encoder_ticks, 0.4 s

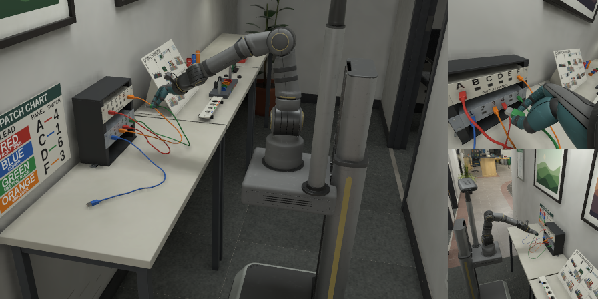R joints 83 9 81 120 -75 17 131, 551 -43 206, 55 36 -75, 54 -84 -1, 3, tips 14 28 104, 14 50 105, 6 38 52. Torso joints 493. Base. Camera -33 1437 797, 19 -88 -44, -98 -22 2
2988,2151,2971,3415,1198,2243,3541,3,14,28,104,14,50,105,6,38,52,493,0,0,2048

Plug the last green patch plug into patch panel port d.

2495,2430,2699,3092,1064,2725,3719,0,15,43,99,16,34,99,6,38,52,493,0,0,2048
